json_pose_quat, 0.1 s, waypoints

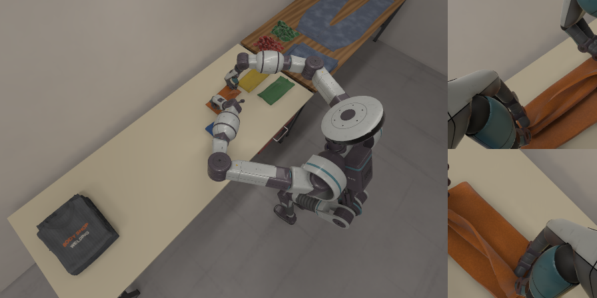R 908 -127 848, -33 -8 -94, 91 25 -34, 0, tips 21 49 151, 30 69 154, 6 68 153. L 884 84 843, 25 -1 -97, -97 5 -25, 0, tips 23 -50 152, 29 -71 154, 6 -70 153. Base. Camera 218 776 2178, 28 -33 -90, -73 -68 2
{"right": {"position": [0.908, -0.127, 0.848], "rotation": [0.109, -0.599, -0.782, 0.136], "gripper": 0.000, "thumb": [0.021, 0.049, 0.151], "index": [0.030, 0.069, 0.154], "middle": [0.006, 0.068, 0.153]}, "left": {"position": [0.884, 0.084, 0.843], "rotation": [0.089, -0.683, 0.719, -0.091], "gripper": 0.000, "thumb": [0.023, -0.050, 0.152], "index": [0.029, -0.071, 0.154], "middle": [0.006, -0.070, 0.153]}, "base": [0.000, 0.000, 0.000]}

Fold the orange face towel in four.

{"right": {"position": [0.913, -0.127, 0.840], "thumb": [0.022, 0.054, 0.149], "index": [0.030, 0.065, 0.152], "middle": [0.006, 0.069, 0.153]}, "left": {"position": [0.891, 0.084, 0.837], "rotation": [0.053, -0.687, 0.723, -0.051], "thumb": [0.022, -0.055, 0.149], "index": [0.029, -0.065, 0.152]}}
